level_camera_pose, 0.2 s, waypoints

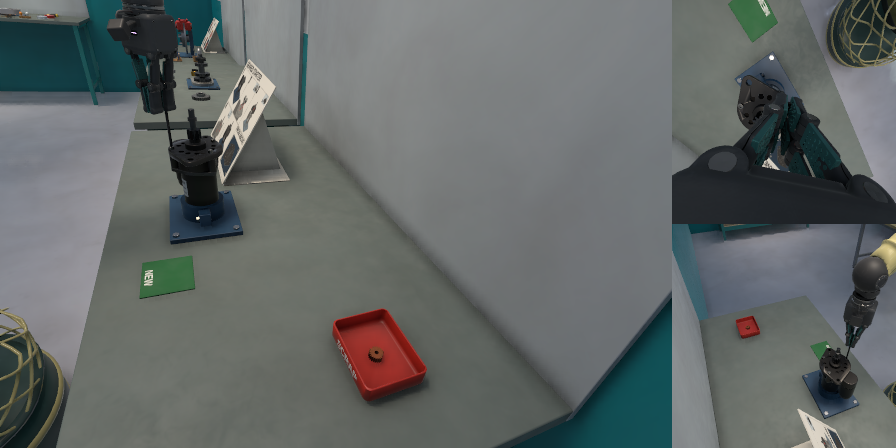R -320 194 691, -1 100 0, -89 -1 45, 4. Base. Camera 464, 5 53 84, 100 -9 0
R420549423499600500411499545004 B500500500

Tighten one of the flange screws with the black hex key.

R420547423499600500408499539000
